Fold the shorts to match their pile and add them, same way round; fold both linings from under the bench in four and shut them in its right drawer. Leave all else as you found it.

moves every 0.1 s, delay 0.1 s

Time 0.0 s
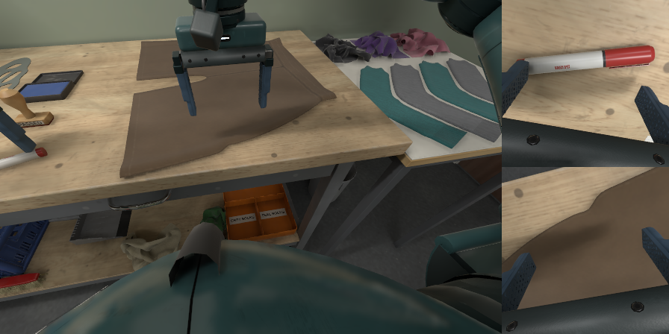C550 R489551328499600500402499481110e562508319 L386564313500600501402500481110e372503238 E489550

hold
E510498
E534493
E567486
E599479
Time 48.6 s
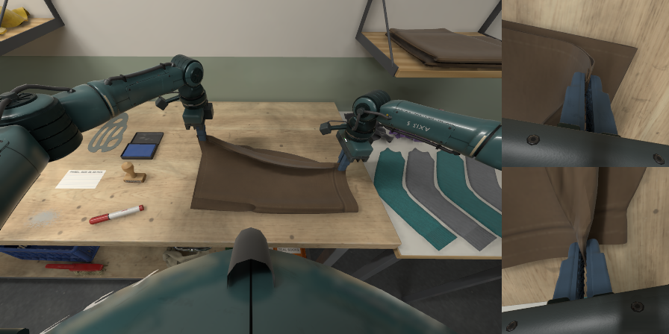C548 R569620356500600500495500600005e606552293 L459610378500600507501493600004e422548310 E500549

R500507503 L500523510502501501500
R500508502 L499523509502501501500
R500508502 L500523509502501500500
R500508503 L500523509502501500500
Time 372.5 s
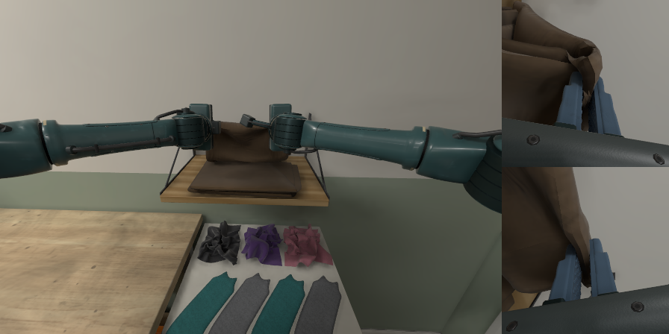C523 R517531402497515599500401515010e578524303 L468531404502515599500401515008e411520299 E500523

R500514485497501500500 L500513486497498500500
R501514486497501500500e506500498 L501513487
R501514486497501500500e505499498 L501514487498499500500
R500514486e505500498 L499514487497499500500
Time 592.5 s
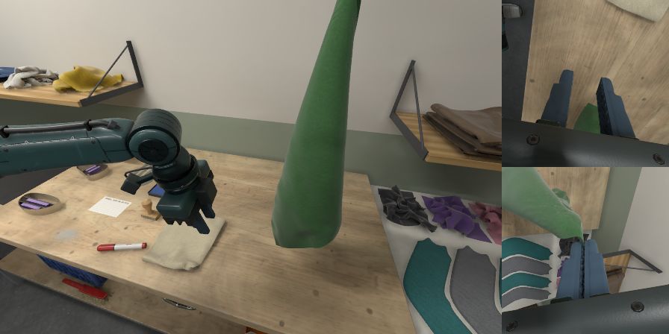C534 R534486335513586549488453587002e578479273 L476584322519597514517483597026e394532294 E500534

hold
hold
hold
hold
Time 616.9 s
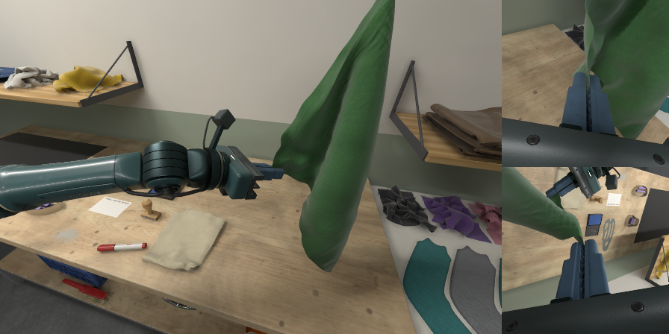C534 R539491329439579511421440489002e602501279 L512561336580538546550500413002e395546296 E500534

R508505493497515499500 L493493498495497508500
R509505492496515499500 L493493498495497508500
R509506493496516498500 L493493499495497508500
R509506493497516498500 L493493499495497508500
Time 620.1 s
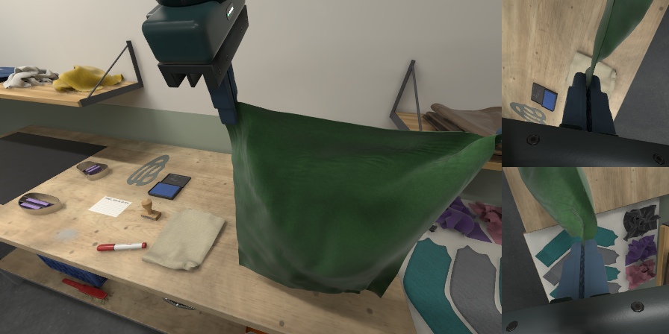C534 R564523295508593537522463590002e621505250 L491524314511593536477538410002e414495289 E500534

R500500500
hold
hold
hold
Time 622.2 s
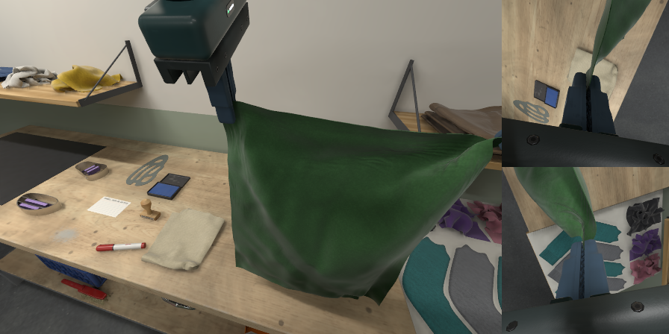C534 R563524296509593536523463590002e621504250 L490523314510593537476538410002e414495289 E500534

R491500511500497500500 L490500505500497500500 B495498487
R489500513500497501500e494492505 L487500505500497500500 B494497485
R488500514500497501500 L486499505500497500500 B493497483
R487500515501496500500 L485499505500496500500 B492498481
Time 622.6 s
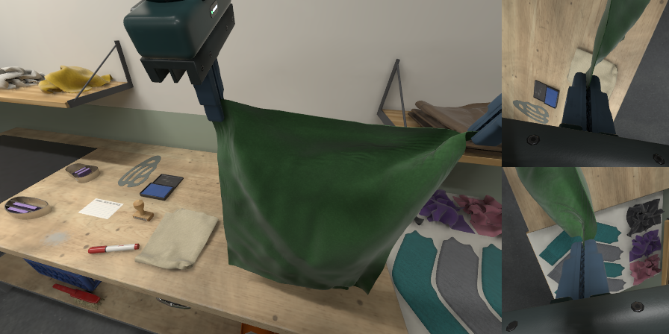C534 R559524301507593536520463591002e618501252 L485524316508593537480538409002e410497288 E500534

R485500516501496500500 L483500506500496500500 B492498479
R483500517500496500500 L481500506500496500500 B492497478
R483500518500495500500 L481500506500495501500 B491496478
R483501518500495500500 L482500506500495501500 B491496477
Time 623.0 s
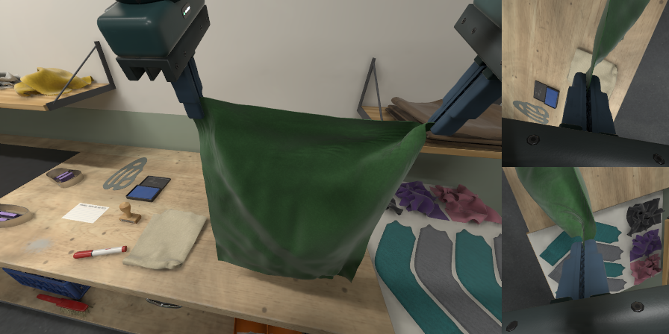C534 R552524308505593537514463592002e614497258 L477524319506593537486538408002e406499287 E500534

R483500516500496501500 L482499505500496500500 B491497477
R482500516500496500500 L481500504500496500500 B491497478
R482500516501495500500 L481500504500496500500 B491497479
R484500514501496500500e488493509 L483500504500496500500 B492497480
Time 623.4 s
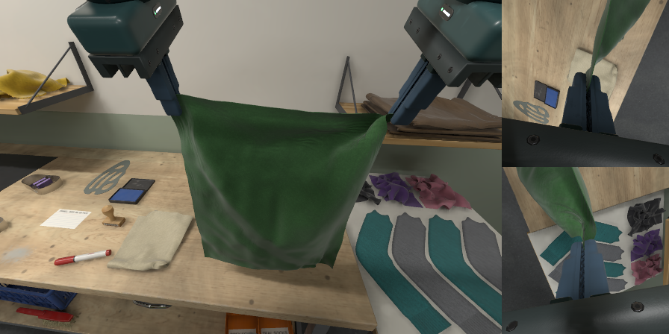C534 R545524315503593537507463593002e608495265 L469524321503593537492537408002e400501285 E500534

R485500512500497501500e488493508 L484500504500496500500 B493497481
R486501511500497500500 L485500503500496501500 B493498483
R487501511500497500500 L487500503500497500500 B494498485
R490500508500497500500 L490500502500498500500 B495498488
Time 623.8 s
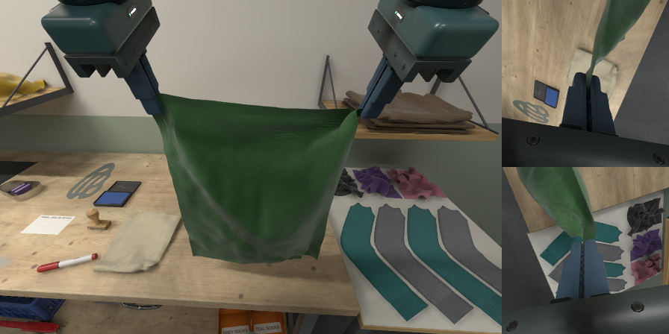C534 R538524321501593537503463593002e603492269 L462524322501593537498537407002e396502283 E500534

R493499506 L493500501500498500500 B496499491
R495500504500499500500 L496500501 B497499494
R496500502 L496500500 B499499496
L498500500
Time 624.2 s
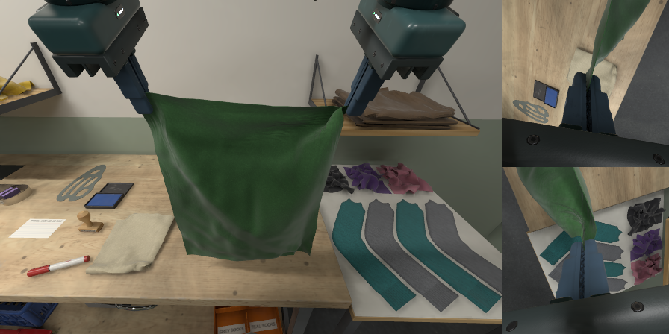C534 R535524323500593537500463593002e600492272 L460524323500593537500537407002e395503282 E500534

hold
hold
hold
hold
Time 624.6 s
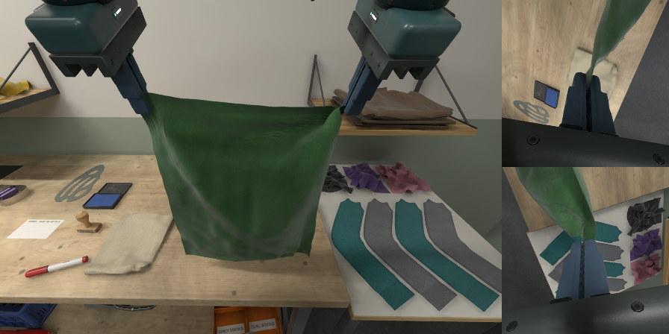C534 R535524323500593537500463593002e600492272 L459524323500593537500537407002e394503282 E500534

hold
hold
hold
hold
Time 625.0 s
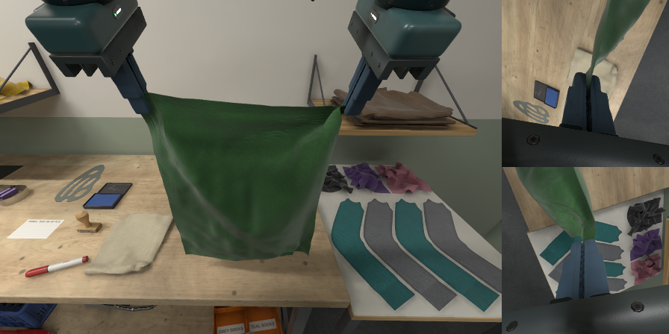C534 R535524323500593537500463593002e600492272 L459524323500593537500537407002e394503282 E500534

hold
hold
hold
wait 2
R500500506501494499500 L500500506
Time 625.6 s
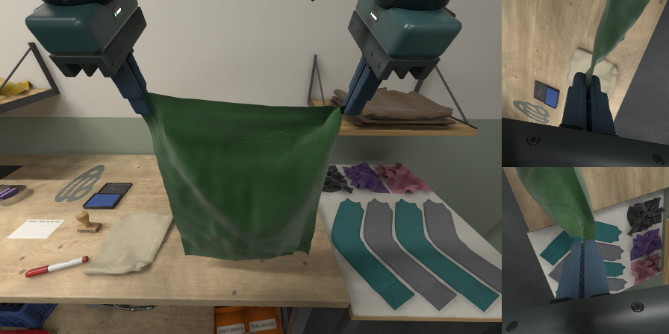C534 R535524323500593537500463593002e600492272 L459524323500593537500537407002e394503282 E500534

R500500512501488498500 L500500512
R500500515501486498500 L500501515
R499500514501485498500 L500501514
R499500513502485498500 L500501513
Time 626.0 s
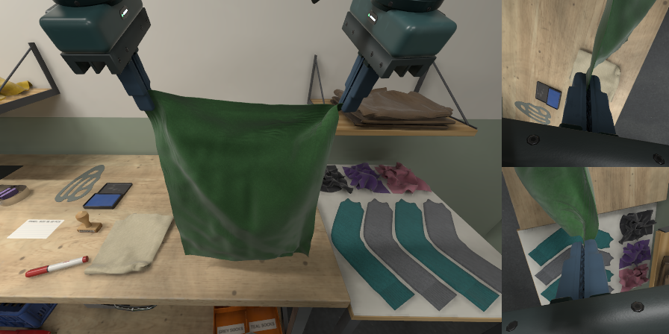C534 R535524328496592538484462591002e601495274 L459524328500593537500537407002e396504283 E500534

R499500513502486497500 L500500513
R500500514502486497500 L500500514
R500500514502485498500 L500500514
R500500514502485498500 L500501514
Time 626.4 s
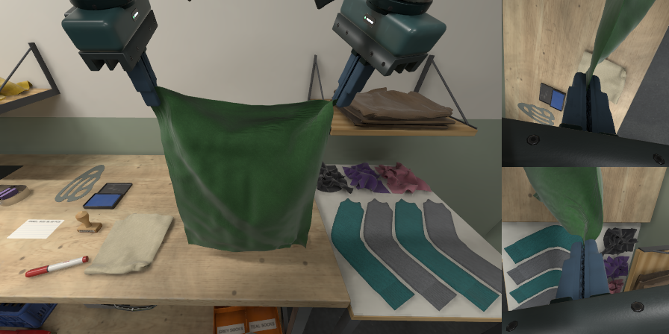C534 R535524334491592539463460584002e601498277 L459524334500593537500537407002e398504286 E500534

R499500513502485497500 L500500514
R499500513501486497500 L500500513
R499500513501486498500e498503504 L500500513
R500500513502485498500 L500500514
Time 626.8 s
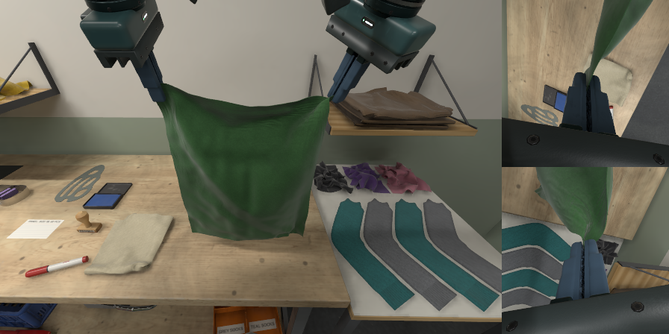C534 R535524340486591538444461573002e600500280 L459524339500593537500537407002e400505288 E500534

R500500513502485498500 L500500514
R500500514502486498500 L500501513
R499500514502486498500 L500501514
R500500514503486497500 L500500515501500500500
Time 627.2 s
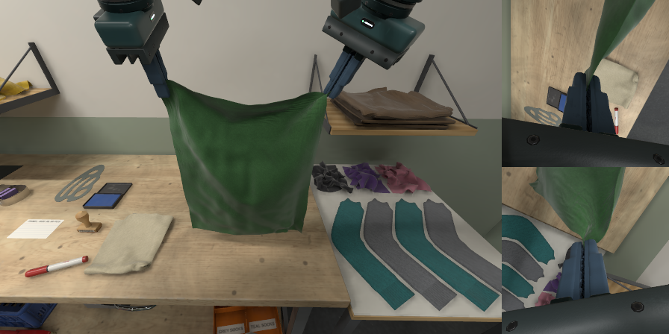C534 R535524346480591537428461557002e600502283 L459524345500593537500537407002e402505290 E500534

R500501515504487497500 L500500515
R500500516505487498500 L500500515501500500500
R500500516505487498500 L500500516502500500500
R500501516505487498500 L500501516
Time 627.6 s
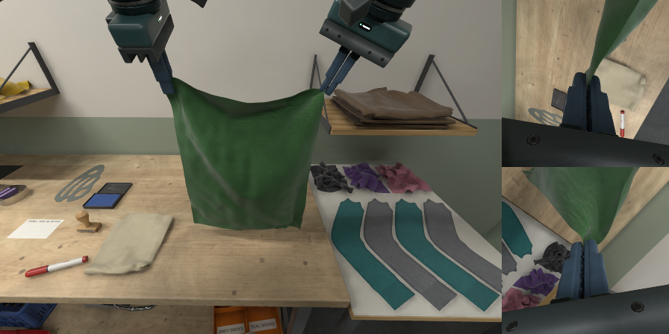C534 R535524352476589538417461539002e598504285 L459524352500592538500538408002e405505292 E500534

R500501516506486498500 L500501516
R500501516506486498500 L501500516501500500500
R500500516505487498500 L501500515
R500500515505487497500 L500500515501500501500
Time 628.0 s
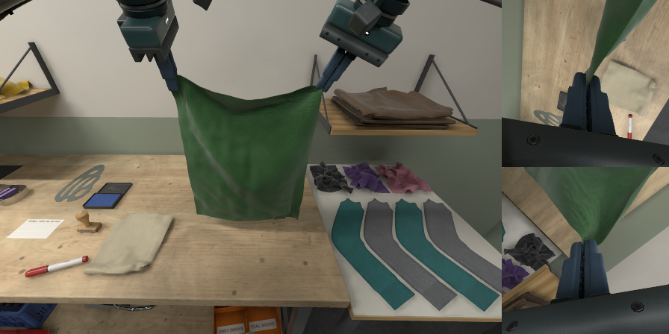C534 R535524358471587540410461520002e598507288 L459524358500592539500539408002e408506293 E500534

R500501515505487497500 L499501516
R500501516505487498500 L500501516502500500500
R500500516505487498500 L501500516
R499501515505487498500e494502506 L500500515
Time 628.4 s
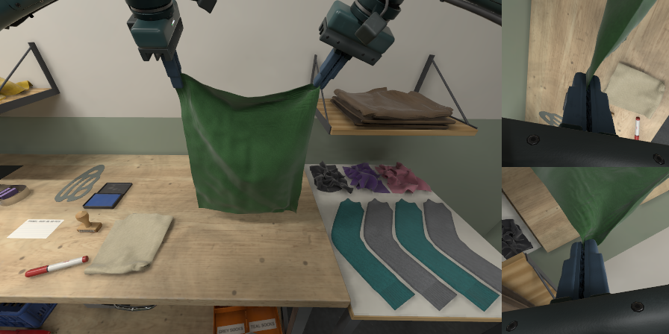C534 R535524366466585540407464497002e595509291 L459525366500591541500541409002e412506296 E500534

R499500515506486498500 L500500515501501500500
R500501515506486498500 L500500516
R500501514505488498500 L500501515501500500500
R500500509503493499500 L500501509
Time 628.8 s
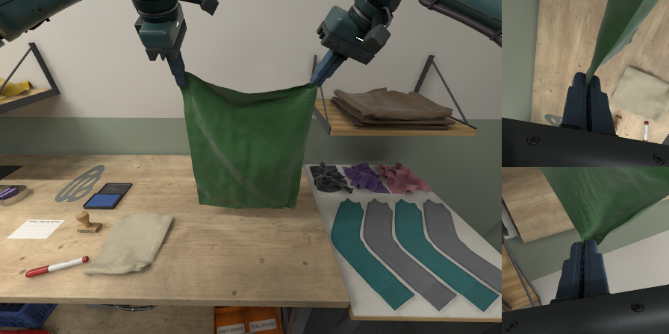C534 R535525372461583539408468477002e593511294 L459525372500591541500541409002e416507298 E500534

R500500503
L500499500501500500500
R500500499500500499500
hold
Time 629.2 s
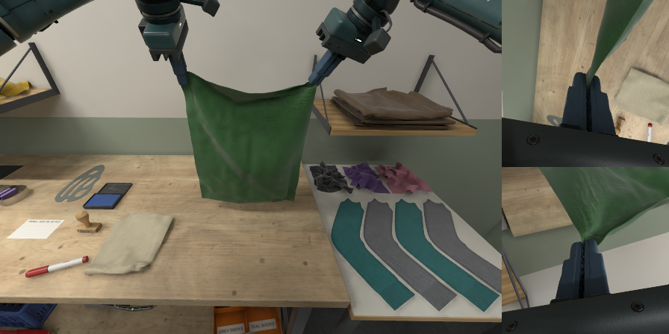C534 R535525374459582539410469471002e591512295 L459525374500591542500542409002e417507299 E500534

hold
hold
hold
hold
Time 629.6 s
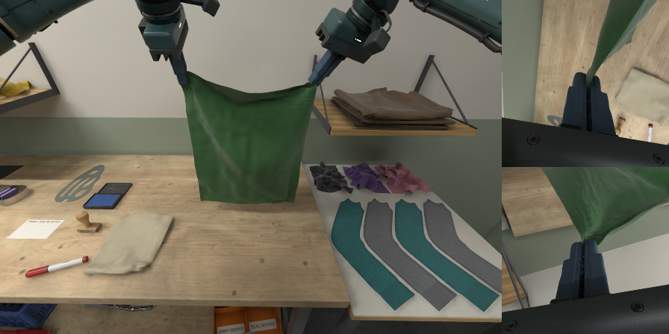C534 R535525374460583539409470471002e591511295 L459525374500591543500543409002e417507298 E500534

hold
hold
hold
hold
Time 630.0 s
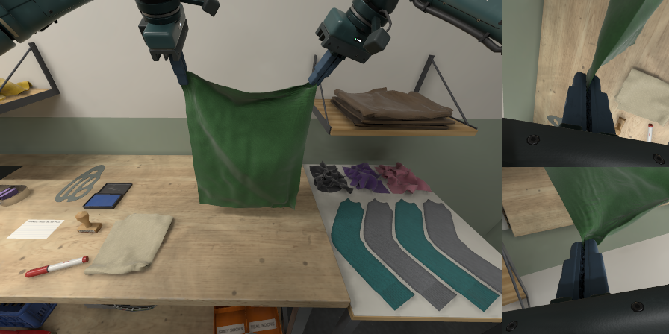C534 R535525374460583539409470471002e591511295 L459525374500591543500543409002e417507298 E500534

hold
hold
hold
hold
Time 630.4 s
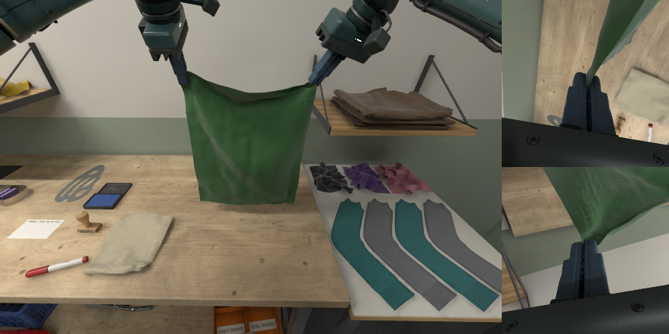C534 R535525374460583539409470471002e591511295 L459525374500591543500543409002e417507298 E500534

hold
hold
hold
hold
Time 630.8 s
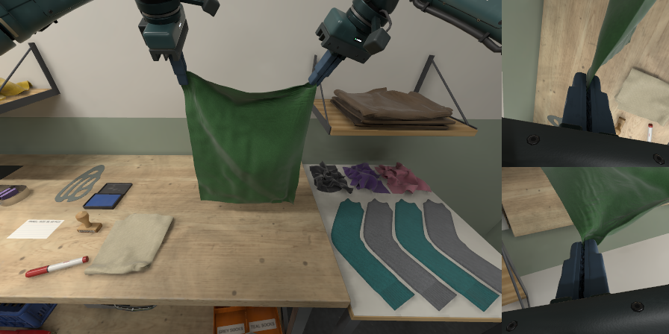C534 R535525374460583539409470471002e591511295 L459525374500591543500543409002e417507298 E500534

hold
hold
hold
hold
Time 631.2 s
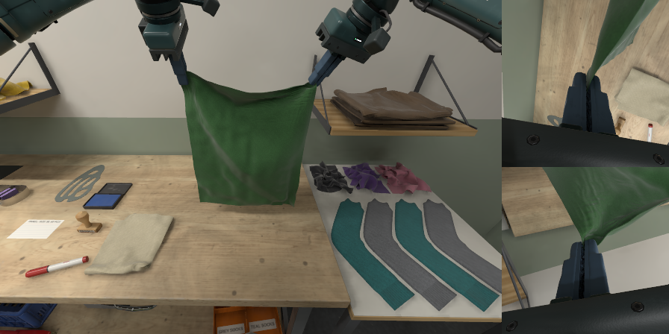C534 R535525374460583539409470471002e591511295 L459525374500591543500543409002e417507298 E500534

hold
R500501500 L500501500
R501507501500499501500 L500510500
R502515501 L499519500
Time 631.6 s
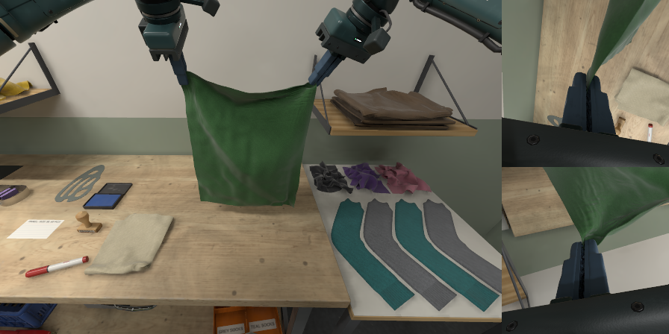C534 R535525374460583539409470471002e592512295 L460526374500590543500543410002e416508299 E500534

R502519501 L499524501
R502519501 L499524501
R502518500500500501500 L500524500
R502518499 L500523499
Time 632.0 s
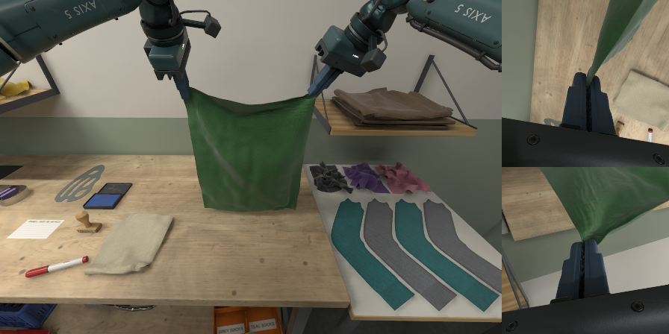C534 R536533375459582539410469470002e595516295 L459536375500590543500543410002e412513299 E500534

R501515494499499501500 L500517494499500500500e492504498
R501510488498499500500 L500511488498500500500
R500507485498500500500 L500507485498500500500
R500507485498500500500 L500507485498500500500
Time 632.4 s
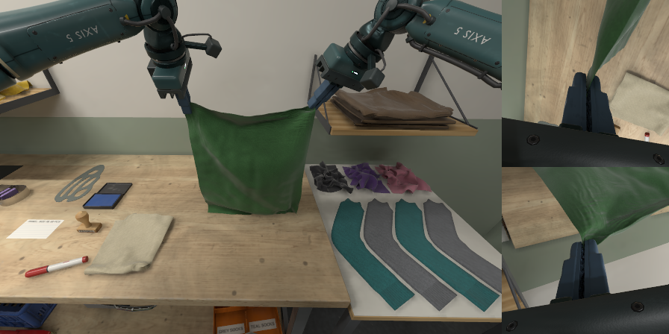C534 R536539371458583537410468470002e599519293 L459542371500591541500541409002e408514298 E500534

R500508485 L500508485498500500500
R500508485498500500500 L500508485498500500500
R500508485498500500500e509499492 L500508485498500500500
R500508485498500500500 L500508485498501500500
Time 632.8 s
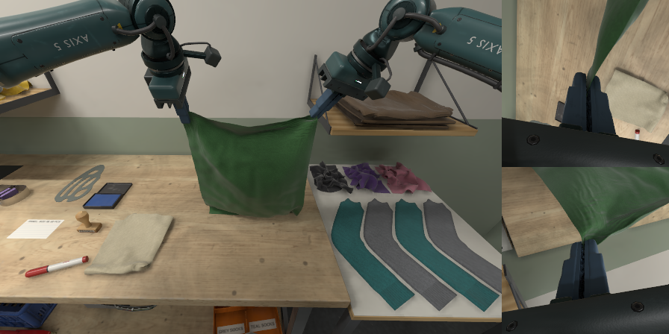C534 R536542365458584535410467471002e603520290 L459546365500592539500539408002e404515296 E500534

R500510484498500500500 L499510484497501500500
R500513483497500500500 L500513483497500500500
R500514483497499500500 L500514483497500500500
R500514483497499500500 L500514483497500500500
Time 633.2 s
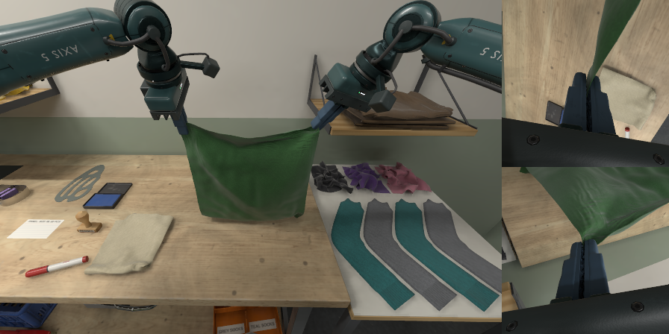C534 R536547358458585532410466472002e608521287 L459551358500593536500536407002e401517295 E500534

R500513483497500500500 L500513483497500500500
R500513482497500500500 L500514482497500500500
R500513482497500500500 L500514482497500500500
R500514483497500500500 L500514483497500500500
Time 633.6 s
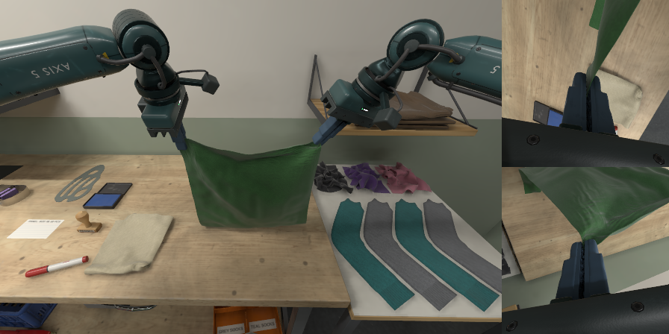C534 R536553350458586529410465474002e611524284 L459557350500595532500532405002e397519293 E500534

R501514483497500500500 L500513483497500500500
R500513484497499500500 L500512484497500500500
R500508490 L500508490
hold
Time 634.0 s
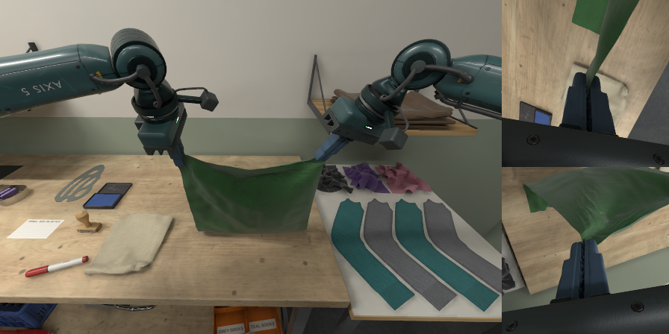C534 R536558344458587526410464475002e614526282 L459562344500596529500529404002e395521292 E500534

hold
hold
hold
R500505492499500500500 L500506493499500500500
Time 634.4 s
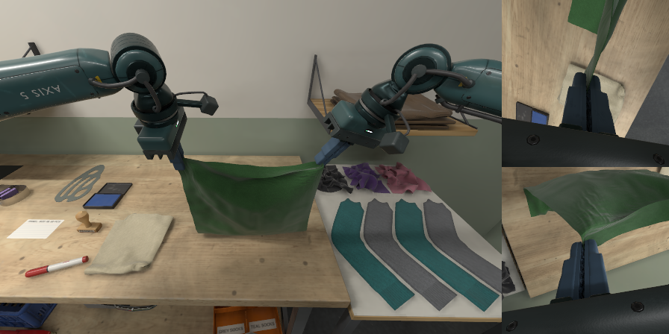C534 R536559343458587525410464475002e614526281 L459562343500596528500528404002e395521292 E500534

R500511485498500500500 L500512485497500500500e495500496
R500515483497500500500 L500515482497500500500
R500515483497500500500 L500514483497500500500
R501516484496500500500e506503493 L500516484496500500500
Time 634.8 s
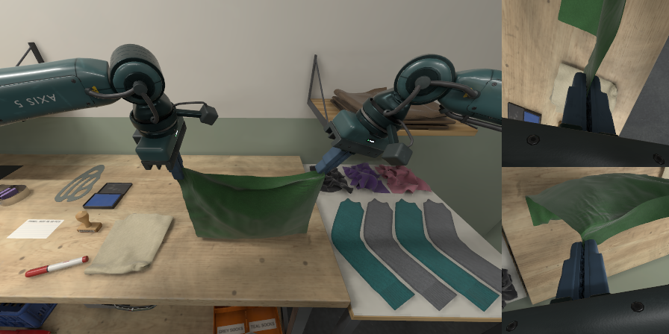C534 R536564337458588522410463476002e617528279 L459567337500597525500525403002e393522291 E500534

R501516484496500500500e506502493 L500516484496500500500
R500515484497500500500 L500516484497500500500
R500516483497500500500 L500516483497500500500
R500516483497500500500 L499516483496500499500
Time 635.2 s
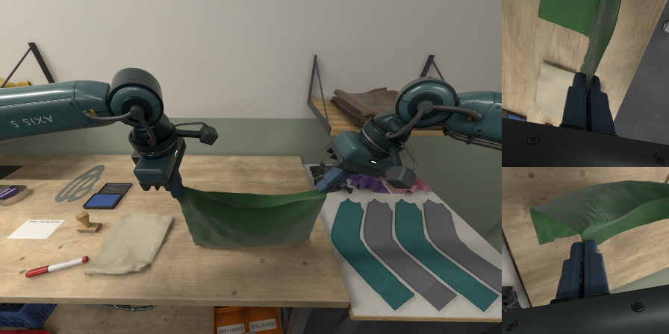C534 R536571330458589518410462478002e619530276 L459575330500598520500520402002e391525290 E500534

R500516484497500500500 L499515484496500499500
R500516484497500500500 L500515484497500500500
R500515484497500500500 L501516484497500500500
R500515484497500500500 L500516484497500500500
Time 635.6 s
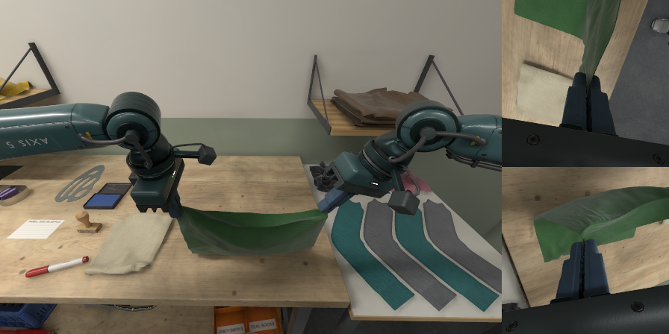C534 R536578323458590514410461480002e621533274 L459581323500599516500516401002e389528289 E500534

R500515484496499500500 L499515484496500500500
R500514487496499500500 L500514487496500500500
R500512491496500500500 L500512491496500500500
R500511492495500500500 L500511493495500500500
